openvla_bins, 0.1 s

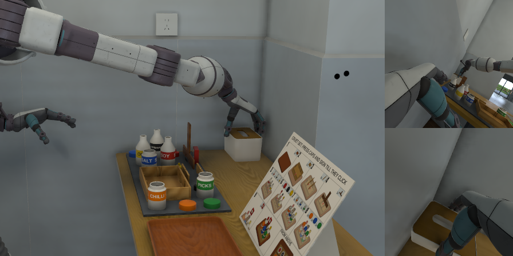R 203 17 2261, -4 94 35, 98 -3 19, 110, tips 21 -7 154, 34 124 155, 9 123 155. L -490 9 2049, 84 48 -26, -50 47 -73, 119, tips 21 14 152, 30 -130 154, 6 -130 154. Base. Camera 672, 2 -97 -25

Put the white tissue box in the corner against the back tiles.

128 128 128 128 128 128 204 128 125 127 128 129 127 128 130 128 128 128 128 128 128 128 255 128 128 128 128 128 128 128 128 128 128 128 128
